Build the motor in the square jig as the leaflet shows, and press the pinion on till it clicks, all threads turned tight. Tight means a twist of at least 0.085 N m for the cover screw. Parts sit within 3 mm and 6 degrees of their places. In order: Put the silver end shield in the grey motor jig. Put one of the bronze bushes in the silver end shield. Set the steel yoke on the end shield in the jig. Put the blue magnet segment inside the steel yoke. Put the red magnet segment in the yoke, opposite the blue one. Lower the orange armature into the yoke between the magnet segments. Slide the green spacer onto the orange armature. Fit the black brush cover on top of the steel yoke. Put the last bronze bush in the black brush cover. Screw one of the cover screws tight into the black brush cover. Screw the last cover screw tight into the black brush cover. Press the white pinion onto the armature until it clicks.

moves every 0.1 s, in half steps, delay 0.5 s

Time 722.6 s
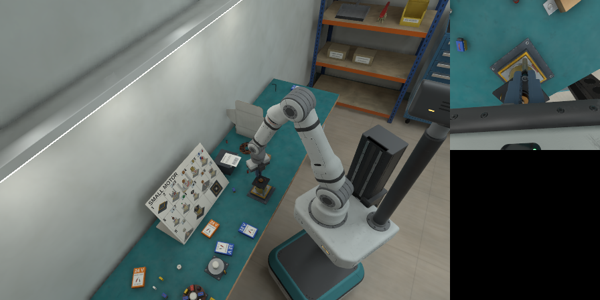C547 R514790468500600500594500535009e548651438

R500498500500616500500
R500498500500616500500
R500498498502616500500
R500498498502616498500
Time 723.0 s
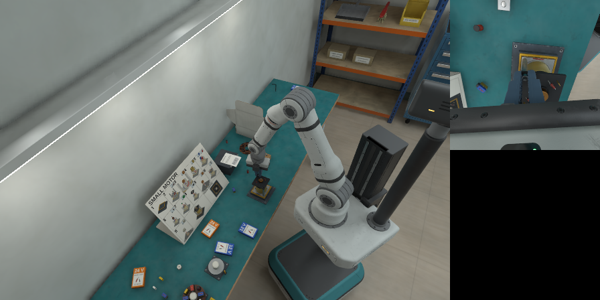C547 R514790468500600500589500454009e548651438

R500498500500608500500
R500498500500570500500
R500498500500528500500
hold
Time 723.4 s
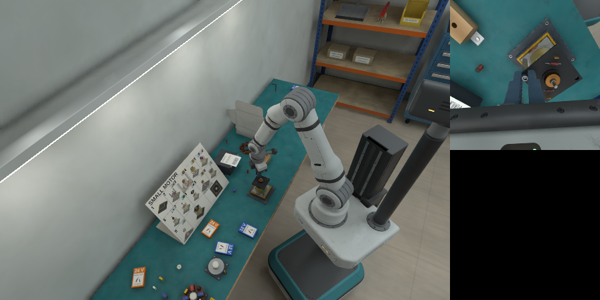C547 R514790468500600499526500404009e548651438

hold
R500498500500500500510
R500498500500500500506
hold
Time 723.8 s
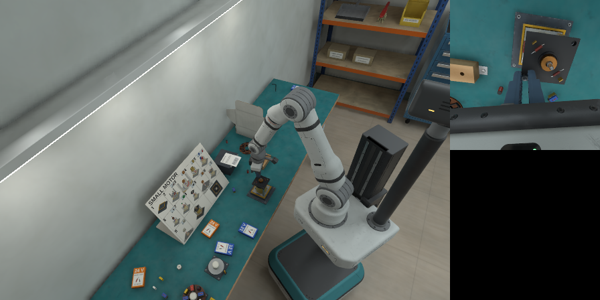C547 R514790468500600500466500406009e548651438

hold
R500500500500474500500
R500500500500430500500
R500500498500398500500
R500500498500386500500
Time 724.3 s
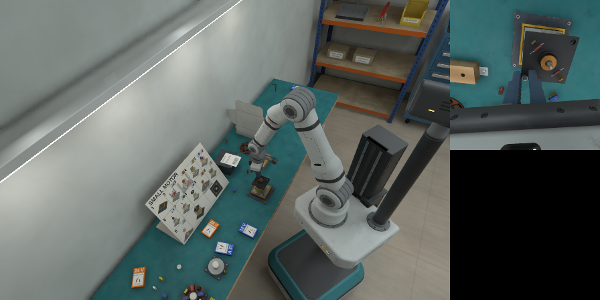C547 R514790468500600500465500406016e548651438

R500500500500384500500
R500500502498384500500
R500500500498386498500
R500498500500386500500
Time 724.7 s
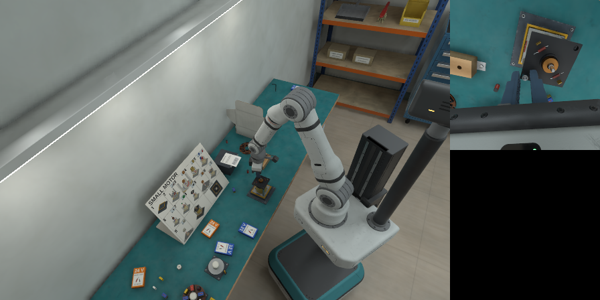C547 R514790468500600500486500401015e548651438

R500498500500384500500
R500500500500384500500
R500500500500384500500
R500500500500384500500
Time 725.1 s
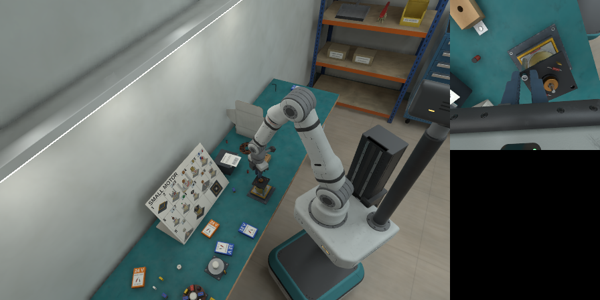C547 R514790468500600500563500422015e548651438

R500500500500384500500
R500500500498384500500
R500500500498384500500
R500500500500384500500
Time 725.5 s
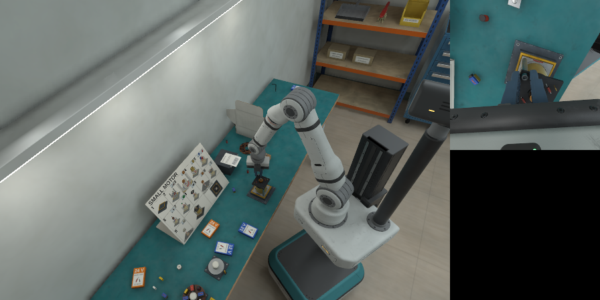C547 R514790468500600500600500494015e548651438

R500500500500384500500
R500500500500384500500
R500498500500384500500
R500498500500384500500
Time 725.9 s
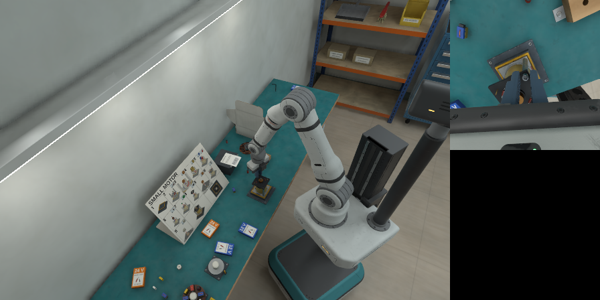C547 R513790468500600500572500569015e548651438

R500500500500384500500
R500500500500386500500
R500500500500386500500
R500500498500384500500
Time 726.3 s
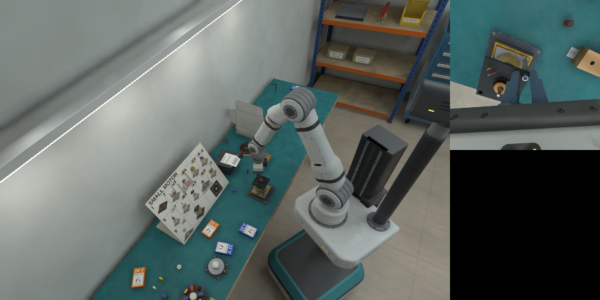C547 R513790468500600500498500600015e548651438

R500500500500384500500
R500500500498384500500
R500500500498408500500
R500500500500452500500
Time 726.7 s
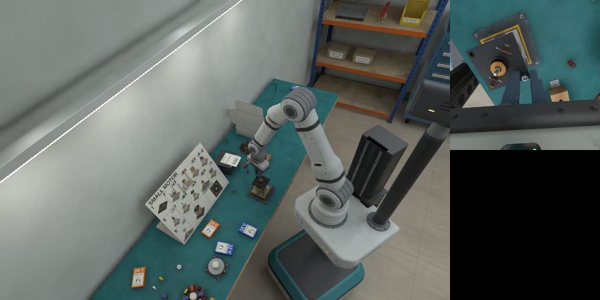C547 R513790468500600500425500566015e548651438

hold
hold
R500500500500502500485
hold
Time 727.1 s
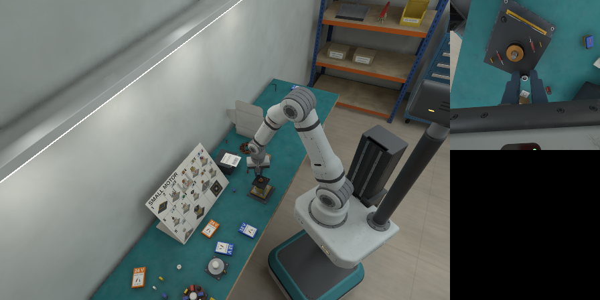C547 R513790468500600500401500489015e548651438

hold
R500498500
hold
hold
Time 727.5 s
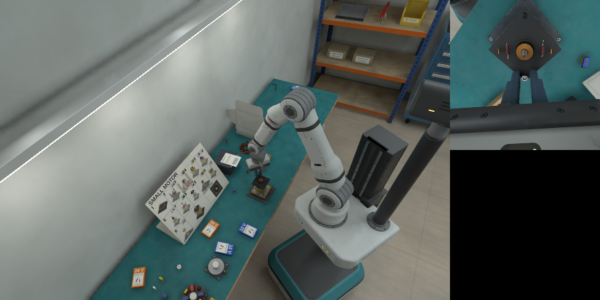C547 R514790468500600500405500469015e548651438

R500498500500524500500
R500498500500568500500
R500498500500602500500
R500498500500614500500
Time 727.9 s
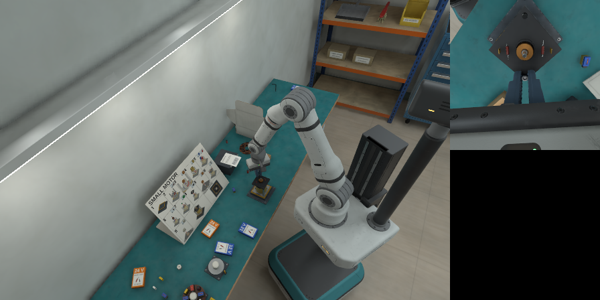C547 R514790468500600500405500469009e548651438

R500498500502616500500
R500498500502616500500
R500498500500616500500
R500498500500616500500
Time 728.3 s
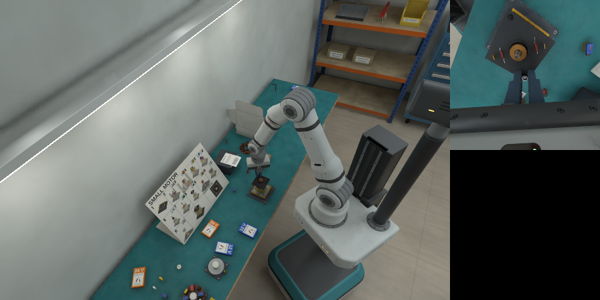C547 R514790468500600500400500500009e548651438

R500498500500616500500
R500498500500614500500
R500498500500616500500
R500498500502616500500
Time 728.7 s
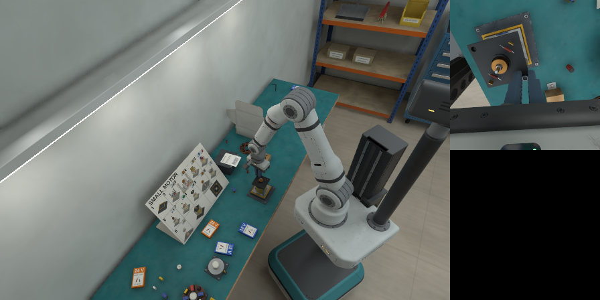C547 R514790468500600500432500573009e548651438

R500498500502616500500
R500498500500616500500
R502498500500616500500
R502498500500616500500
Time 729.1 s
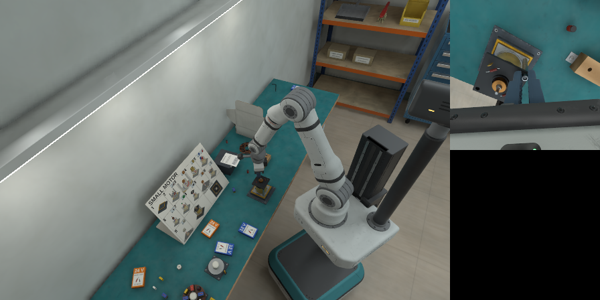C547 R513790468500600500508500600009e548651438

R500498498500616500500
R500498498500614500500
R500498498500614500500
R500498498500616500500
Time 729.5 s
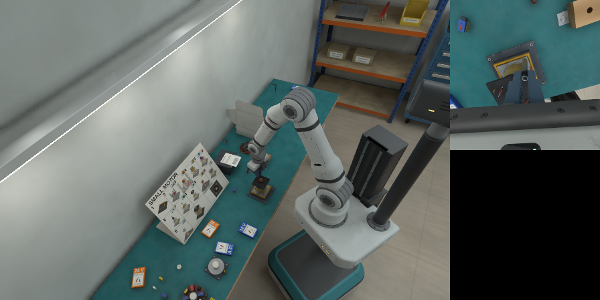C547 R513790468500600500579500561009e548651438

R500498500500616500500
R500498500500616500500
R500498500500616500500
R500498500500616500500
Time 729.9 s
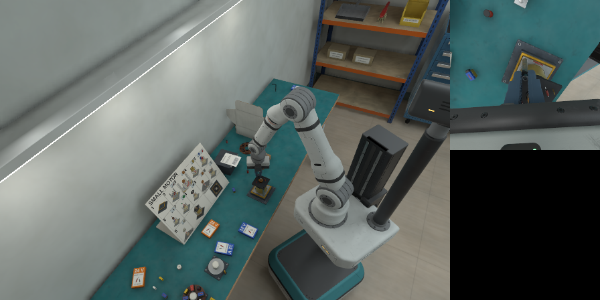C547 R514790468500600500599500484009e548651438

R500498500500616500500
R500498500500616500500
R500498500500592500500
R500498500500548500500
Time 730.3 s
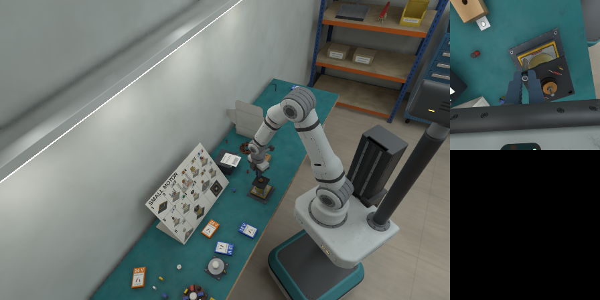C547 R514790468500600500555500416009e548651438

hold
hold
R500498500500500500510
R500498500500500500506
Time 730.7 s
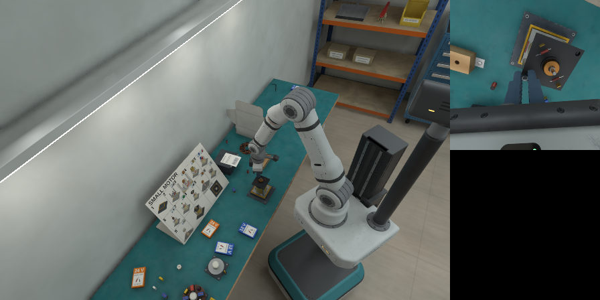C547 R514790468500600500477500403009e548651438

hold
hold
R500500500500492500500
R500500500500454500500
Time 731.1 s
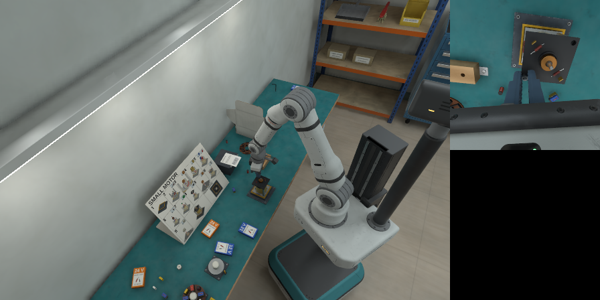C547 R514790468500600500465500406009e548651438

R500500500500412500500
R500500500500390498500
R500500500500386498500
R500500500498384500500
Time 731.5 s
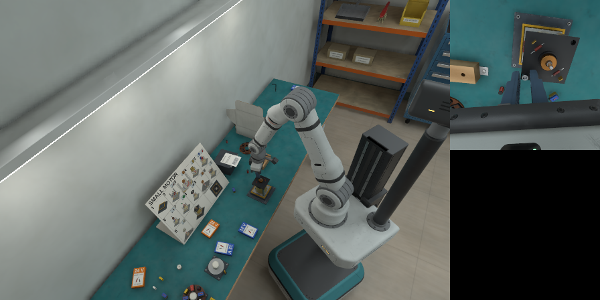C547 R514790468500600500466500406015e548651438

R500498500498384500500
R500498500500384500500
R500500500500384500500
R500500500498384500500
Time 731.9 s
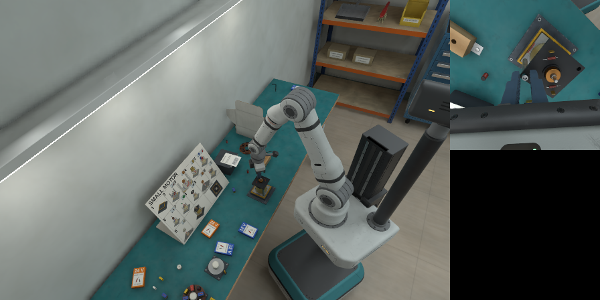C547 R514790468501600500526500403015e548651438

R500500500498384500500
R500500500500384500500
R500500500500384500500
R500500500500384500500
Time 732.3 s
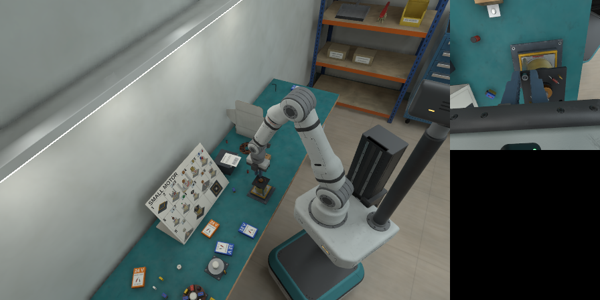C547 R514790468500600500589500454015e548651438

R500500500500384500500
R500500500500384500500
R500498500500384500500
R500498500498384500500
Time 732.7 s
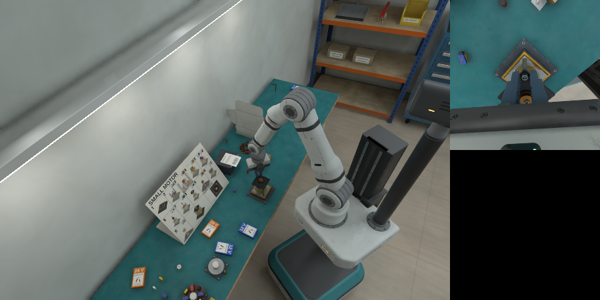C547 R514790468500600500594500534015e548651438

R500500500498386500500
R500500500500386500500
R500500500500384500500
R500500498500384500500
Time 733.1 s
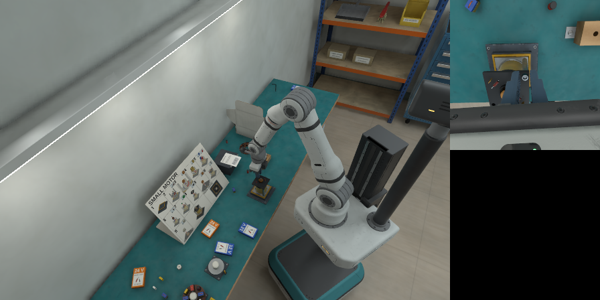C547 R514790468500600501538499593015e548651438

R500500500500384500500
R500500500500384500500
R500500500500384500500
R500500500500384500500
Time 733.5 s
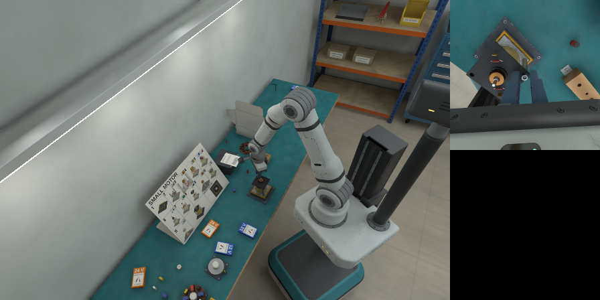C547 R514790468500600500458500591015e548651438

R500500500500392500500
R500498500498430500500
hold
R500500500500496500500
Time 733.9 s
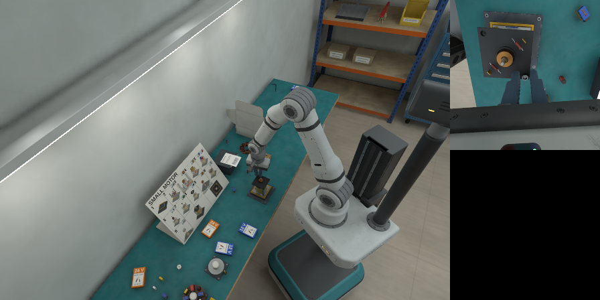C547 R514790468500600500405500530015e548651438

R500500500500500500485
hold
hold
hold
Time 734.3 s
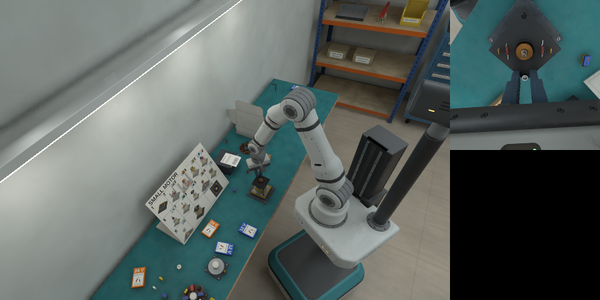C547 R514790468500600499405500469015e548651438

hold
hold
R500500500500508500500
R500500500502546500500
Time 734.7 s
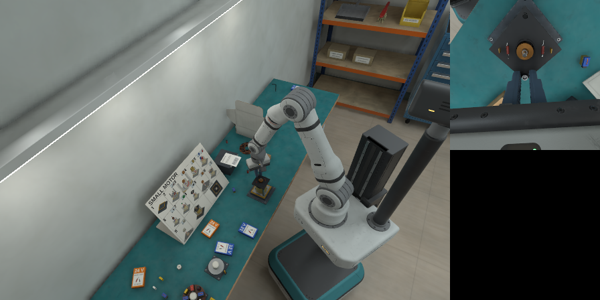C547 R514790468500600499405500469010e548651438

R500500500502588500500
R500500500500610500500
R500500500500614500500
R500500500500616500500
R500500500502616500500
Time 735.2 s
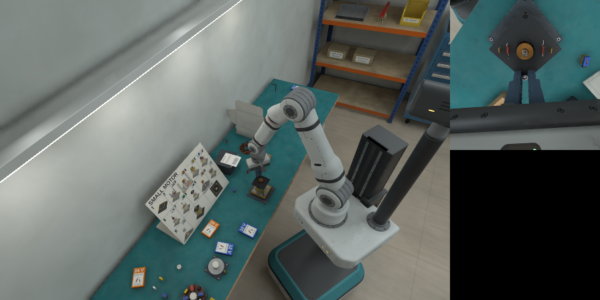C547 R514790468500600499404500471009e548651438

R500500500502616500500
R500500500500616500500
R500500500500616500500
R500500500500616500500
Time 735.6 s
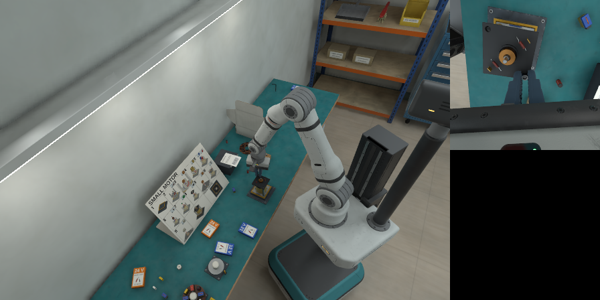C547 R514790468500600500408500540009e548651438

R500500500500616500500
R500500500500616500500
R500500500500616500500
R500500500500616500500
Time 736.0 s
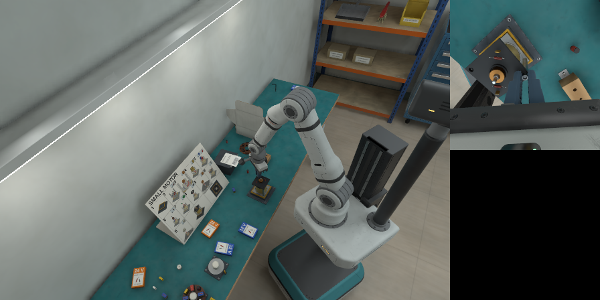C547 R514790468500600500467500594009e548651438

R500500500500616500500
R500500500500616498500
R500500500500616498500
R500500500502614500500
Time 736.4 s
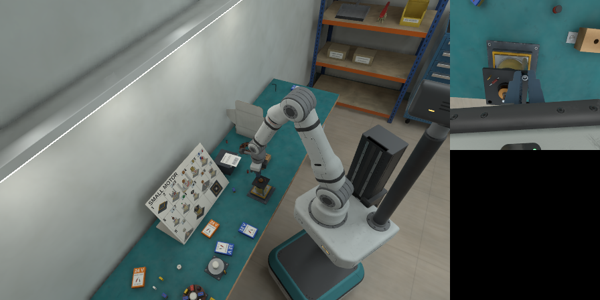C547 R514790468500600500547500588009e548651438

R500498500502614500500
R500498500500616500500
R500498500500618500500
R500500500500618500500
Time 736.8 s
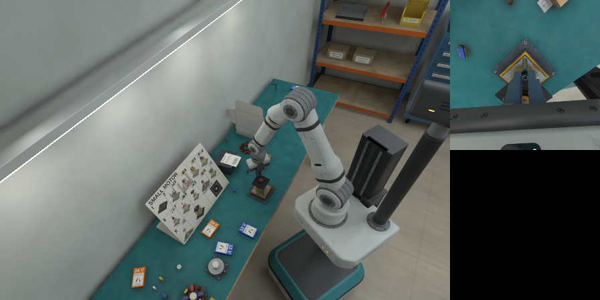C547 R514790468500600500597500524009e548651438

R500500500502616500500
R500500500502616500500
R498500500500616500500
R500500500500610500500
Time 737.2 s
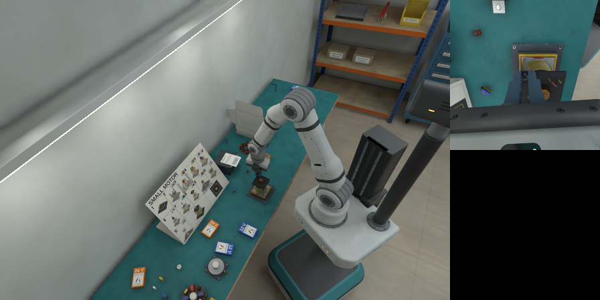C547 R514790468500600500584499446009e548651438

R500500500500572500500
hold
R500500498500506500500
hold
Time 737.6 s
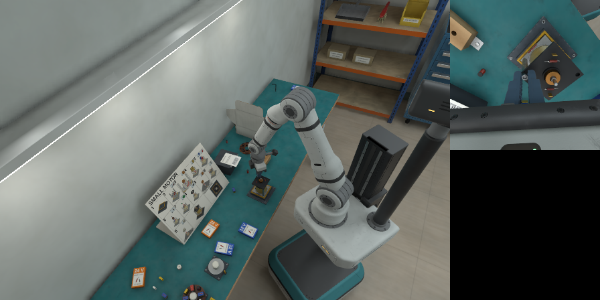C547 R514790468500600500517500401009e548651438

R500500498500500500500
R500500498500498500510
R500500498500498500506
hold
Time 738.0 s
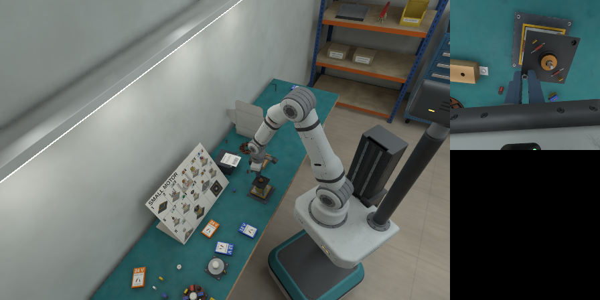C547 R514790468500600500466500406009e548651438

R500498500500500500500
hold
hold
hold
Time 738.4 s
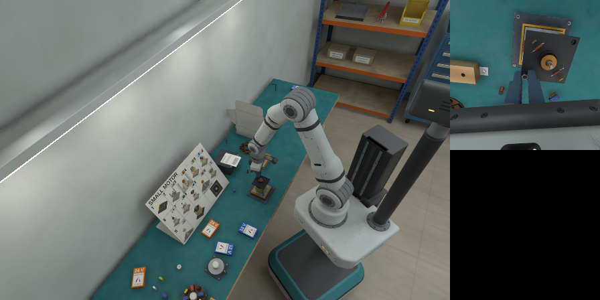C547 R514790468500600500465500406011e548651438

hold
R500482500
R500464500
R503450504500496500500
